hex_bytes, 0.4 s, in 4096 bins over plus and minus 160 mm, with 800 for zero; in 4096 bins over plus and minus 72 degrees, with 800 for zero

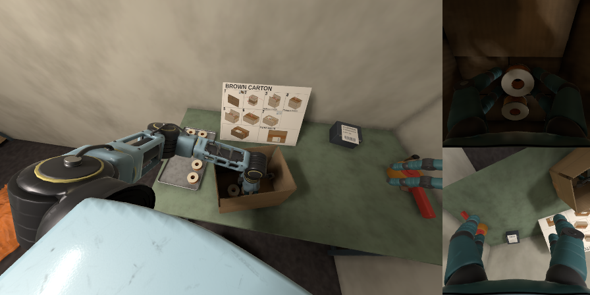R 437 302 110, 7 96 27, -88 -6 47, 112, tips 18 -66 131, 19 67 131, -19 66 131, -19 -66 131. L 113 653 237, 0 100 0, 13 0 -99, 47, tips 19 33 130, 19 -30 131, -19 -30 131, -19 32 131. Base. Head 29 54. Camera 679, 0 82 58, 100 0 0

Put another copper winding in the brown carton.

8008008008008008000008008008008008008008008008008008008008068023338008008007018057DB80580081E8028008238038007E4802800800800800800
